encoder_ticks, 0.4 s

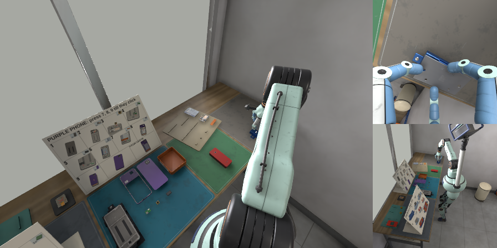R joints 68 61 66 6 50 19, 225 -601 59, 1 -1 -100, -1 -100 1, 52, tips 0 -33 136, 31 15 136, -31 16 137. Torso joints 315. Base. Camera 27 154 768, 50 -47 -72, -69 -73 0
2826,2744,2803,2115,2621,2259,52,0,-33,136,31,15,136,-31,16,137,315,0,0,2048

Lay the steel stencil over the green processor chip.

2830,2747,2798,2115,2622,2256,37,0,-31,135,25,14,134,-25,14,135,315,0,0,2048
